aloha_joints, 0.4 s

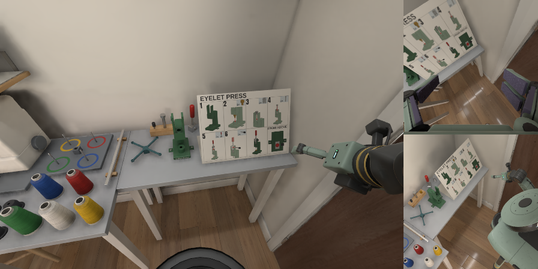R joints 108 67 -36 135 88 -108 -138, 491 -301 265, 65 -15 -75, -44 -88 -21, 120. Torso joints 606. Base. Camera 240 -1 583, 75 -1 -66, -1 -100 0
[1.883, 1.169, -0.621, 2.357, 1.540, -1.882, -2.406, 1.00, 0.606, 0.000, 0.000, 0.000]

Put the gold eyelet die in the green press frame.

[1.883, 1.169, -0.620, 2.359, 1.540, -1.882, -2.404, 1.00, 0.606, 0.031, -0.041, 0.025]
